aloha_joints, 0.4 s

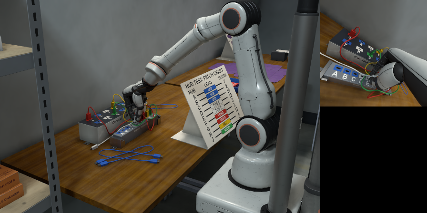R joints 11 11 118 -31 14 21, 647 -125 960, 4 -11 -99, 97 -23 7, 0, tips 19 53 176, 23 77 178, 10 64 89, -14 61 80, -32 60 72. Torso joints 507. Base. Camera -224 1035 1560, 50 -79 -36, -84 -54 1
[0.197, 0.185, 2.057, -0.537, 0.242, 0.375, 0.00, 0.019, 0.053, 0.176, 0.023, 0.077, 0.178, 0.010, 0.064, 0.089, -0.014, 0.061, 0.080, -0.032, 0.060, 0.072, 0.507, 0.000, 0.000, 0.000]

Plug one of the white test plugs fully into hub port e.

[0.106, 0.190, 2.088, -1.221, 0.338, 0.974, 0.00, 0.022, 0.068, 0.171, 0.026, 0.062, 0.172, 0.009, 0.064, 0.089, -0.014, 0.061, 0.079, -0.031, 0.060, 0.072, 0.506, 0.000, 0.000, 0.000]
